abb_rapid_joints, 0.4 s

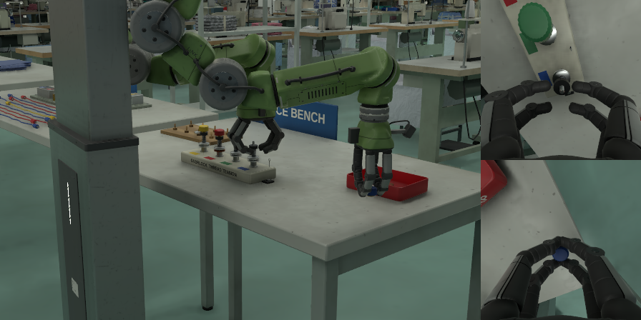R joints 29 -41 77 66 135 127 -147, 362 -358 886, 0 0 -100, -30 -95 0, 0, tips 19 -3 146, 18 3 147, -18 3 146, -18 -3 147. L joints -38 -49 77 75 45 -128 -107, 310 21 889, 0 0 -100, 98 -18 0, 28, tips 18 22 130, 18 -22 131, -18 -21 130, -18 20 130. Torso joints 767. Base. Camera -567 -1415 1313, 49 84 -25, 86 -50 0
T_ROB_R: MoveAbsJ [29.5,-41.2,77.1,65.8,134.7,126.8,-147.1], vmax, fine, tool0;
T_ROB_R: g_MoveTo 0.0;
T_ROB_R: Set_thumb [19.1,-3.4,146.5];
T_ROB_R: Set_index [18.4,3.2,146.5];
T_ROB_R: Set_middle [-18.4,2.8,146.3];
T_ROB_R: Set_ring [-18.4,-3.3,146.8];
T_ROB_L: MoveAbsJ [-37.7,-49.1,76.8,74.6,45.5,-127.8,-107.1], vmax, fine, tool0;
T_ROB_L: g_MoveTo 28.0;
T_ROB_L: Set_thumb [18.4,22.3,130.5];
T_ROB_L: Set_index [18.4,-21.7,130.6];
T_ROB_L: Set_middle [-18.4,-20.8,129.8];
T_ROB_L: Set_ring [-18.4,20.5,129.8];
Set_torso [767.0];
Set_base [0.0,0.0,0.0];

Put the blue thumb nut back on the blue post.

T_ROB_R: MoveAbsJ [22.0,-39.4,79.8,63.5,132.7,130.6,-149.0], vmax, fine, tool0;
T_ROB_R: Set_thumb [18.1,-1.0,145.4];
T_ROB_R: Set_index [18.4,-0.4,144.9];
T_ROB_R: Set_middle [-18.4,-0.1,145.1];
T_ROB_R: Set_ring [-18.4,-0.3,145.5];
T_ROB_L: MoveAbsJ [-37.5,-51.3,81.6,74.7,48.5,-132.5,-104.2], vmax, fine, tool0;
T_ROB_L: g_MoveTo 28.3;
T_ROB_L: Set_thumb [18.4,22.5,130.6];
T_ROB_L: Set_index [18.4,-21.6,130.8];
T_ROB_L: Set_middle [-18.4,-20.9,129.6];
T_ROB_L: Set_ring [-18.4,22.2,130.4];
Set_base [-0.3,0.0,0.0];
